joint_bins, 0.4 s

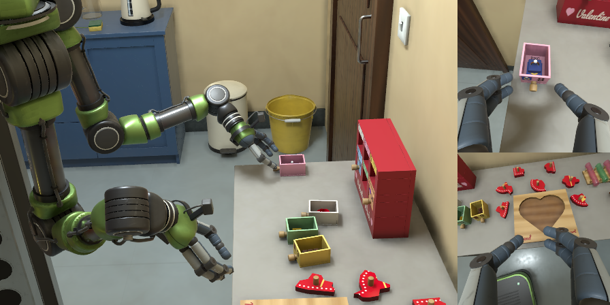R joints 55 -12 139 62 -114 67, 385 -392 201, 63 -14 -76, -21 -98 0, 32, tips 0 -25 145, 12 24 146, -12 24 146. L joints 13 3 96 54 -82 50, 611 216 51, 68 -12 -72, -18 -98 0, 67, tips 0 43 146, 12 -41 147, -12 -41 147. Torso joints 586. Base. Camera 309 -1229 920, 10 86 -50, 99 -15 -6

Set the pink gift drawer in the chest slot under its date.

128 128 128 128 128 128 65 128 128 128 128 128 128 128 128 128 124 139 109 128 137 124 137 128 128 128 128 128 128 128 128 128 128 128 128 128
